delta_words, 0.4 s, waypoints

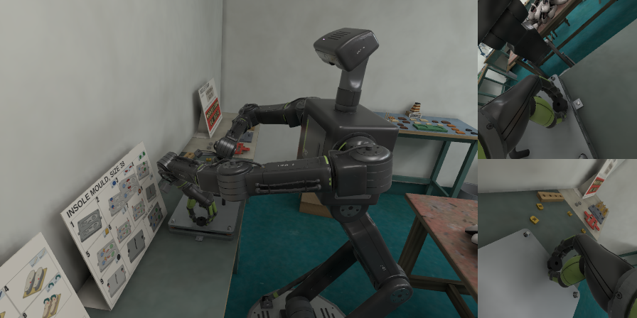R -61 637 1097, 0 100 0, -23 0 97, 27, tips 16 25 124, 24 67 125, 6 68 125, -10 43 56, -22 42 51. L -95 637 822, 1 100 0, -99 1 12, 27, tips 14 -25 124, 24 -67 126, 7 -66 125, -11 -43 56, -22 -42 51. Base. Camera 699, 2 44 90, 100 -5 0

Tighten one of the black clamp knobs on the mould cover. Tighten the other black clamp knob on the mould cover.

R right 1 ccw 4 open 1t500498500i500501500m500501500r500499500l500500500 L near 1 tipnear 1 ccw 4 open 1t500501500i500499500m500499500r500500500l500500500 B500500500
